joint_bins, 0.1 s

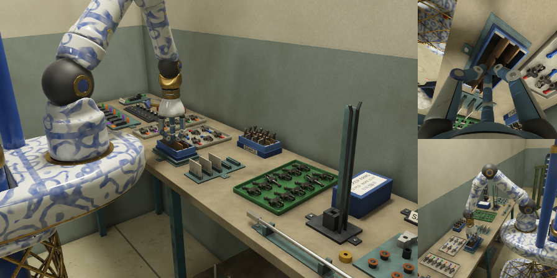R joints -19 39 9 117 -10 27 34, 416 180 57, -4 1 -100, 100 1 -4, 0, tips 0 -8 146, 5 4 146, -6 4 145. Torso joints 523. Base. Camera -178 -898 539, 53 77 -37, 81 -58 -4

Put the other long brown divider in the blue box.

128 128 128 128 128 128 128 35 128 128 128 128 128 128 128 128 128 128 128 128 128
